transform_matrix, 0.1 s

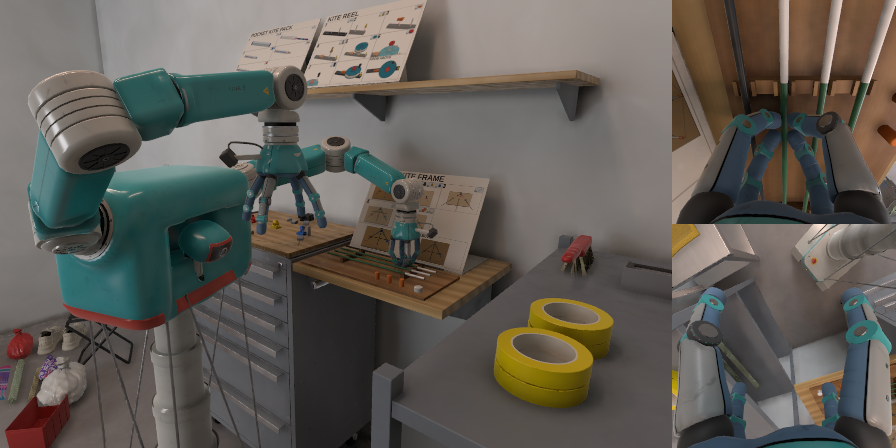R 395 -142 269, 0 0 -100, 0 100 0, 126, tips 0 -73 123, 72 0 123, 0 72 123, -72 0 123. L 503 395 30, -1 0 -100, 41 -91 -1, 13, tips 0 13 123, 12 0 124, 0 -13 123, -13 0 123. Base. Camera 732 -776 431, -34 91 -24, 94 35 0
right matrix: -1.000 0.000 -0.002 0.395 0.000 1.000 0.000 -0.142 0.002 0.000 -1.000 0.269; gripper: 0.126; thumb: 0.000 -0.073 0.123; index: 0.072 0.000 0.123; middle: 0.000 0.072 0.123; ring: -0.072 0.000 0.123
left matrix: 0.914 0.407 -0.008 0.503 0.407 -0.914 0.002 0.395 -0.007 -0.005 -1.000 0.030; gripper: 0.013; thumb: 0.000 0.013 0.123; index: 0.012 0.000 0.124; middle: 0.000 -0.013 0.123; ring: -0.013 0.000 0.123
base: 0.000 0.000 0.000

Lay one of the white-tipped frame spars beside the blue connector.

right matrix: -1.000 0.000 -0.001 0.395 0.000 1.000 0.000 -0.142 0.001 0.000 -1.000 0.270
left matrix: 0.914 0.407 -0.008 0.503 0.407 -0.914 0.002 0.395 -0.006 -0.005 -1.000 0.030; gripper: 0.007; thumb: 0.000 0.012 0.123; index: 0.010 0.000 0.123; middle: 0.000 -0.009 0.123; ring: -0.011 0.000 0.123
